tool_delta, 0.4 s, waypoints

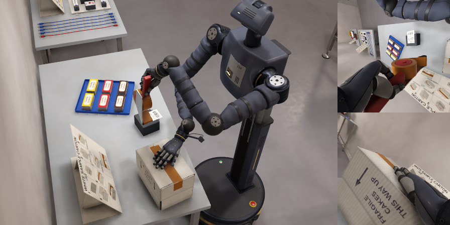R 34 1512 1119, -25 89 -37, -53 -45 -72, 30, tips 55 104 75, 26 143 96, 4 154 101, -18 146 97, -40 122 85. L -91 1151 1274, -66 68 -32, 3 -40 -92, 11, tips 31 -29 124, 16 -56 124, 5 -55 123, -8 -34 105, -25 -20 80. Base. Camera 1648, 1 71 70, 100 -2 0

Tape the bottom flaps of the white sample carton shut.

R499491512505499500496t502499502i500496505m500495506r501497504l500498502 L509496512501500501489t483468487i502514495m500503498r503505493l504501498 B500500500
